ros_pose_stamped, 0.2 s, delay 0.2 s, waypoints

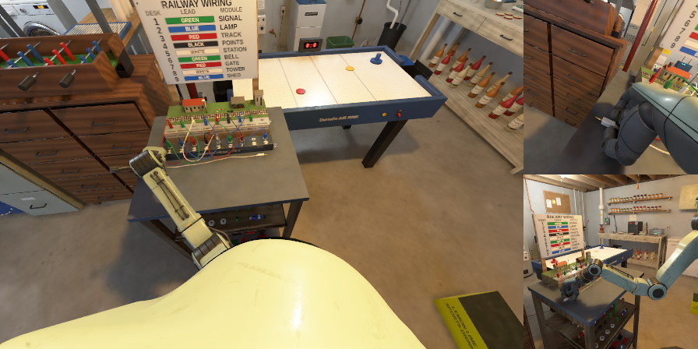R 502 568 0, -1 32 -95, 93 35 11, 8, tips 22 37 128, 24 76 131, 8 52 90, -13 49 80. Base. Camera 101 15 668, 57 12 -81, 20 -98 0
pose: {position: {x: 0.5015, y: 0.5684, z: -0.0004}, orientation: {x: -0.555, y: -0.815, z: -0.132, w: 0.097}}
gripper: {position: 0.0084}
thumb: {thumb_x: 0.0224, thumb_y: 0.0367, thumb_z: 0.1281}
index: {index_x: 0.0236, index_y: 0.0761, index_z: 0.1309}
middle: {middle_x: 0.0078, middle_y: 0.0523, middle_z: 0.0897}
ring: {ring_x: -0.0135, ring_y: 0.0485, ring_z: 0.0795}
base: {forward: 0.0000, left: 0.0000, turn_left: 0.000}

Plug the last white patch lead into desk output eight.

pose: {position: {x: 0.4936, y: 0.5661, z: -0.0013}, orientation: {x: -0.566, y: -0.803, z: -0.138, w: 0.126}}
gripper: {position: 0.0089}
thumb: {thumb_x: 0.0224, thumb_y: 0.0369, thumb_z: 0.1288}
index: {index_x: 0.0234, index_y: 0.0763, index_z: 0.1303}
middle: {middle_x: 0.0079, middle_y: 0.0526, middle_z: 0.0898}
ring: {ring_x: -0.0128, ring_y: 0.0482, ring_z: 0.0799}
base: {forward: 0.0003, left: 0.0000, turn_left: 0.000}
